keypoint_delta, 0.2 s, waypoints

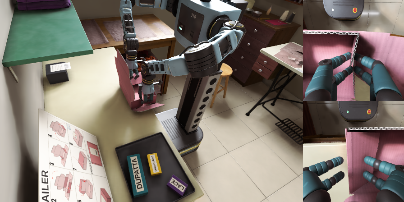R -82 668 866, -2 100 -8, 42 -6 -91, 40, tips 19 -27 112, 19 29 113, -19 29 113, -19 -28 112. L 12 676 676, -6 100 -3, 43 0 -90, 0, tips 18 3 127, 19 -10 128, -19 -7 127, -19 7 128. Base. Camera 1517, 5 71 71, 100 -7 0

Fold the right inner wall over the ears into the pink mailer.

R515511500467493498463501506t500502498i500499500m500497497r500503498 L499503500501499500501499500t500489494i500512495m500513493r500486493 B500500500
